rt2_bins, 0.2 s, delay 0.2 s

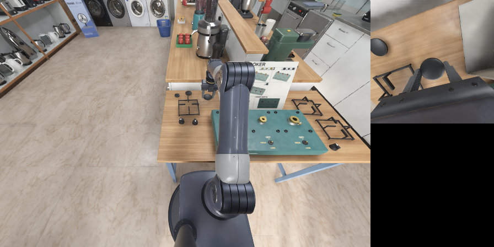R 664 -6 58, 1 1 -100, -1 -100 -1, 59. Base. Head 0 55. Camera 14 153 655, 57 0 -82, 0 -100 0

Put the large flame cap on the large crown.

0 127 128 166 128 128 123 142 128 128 128 128 128
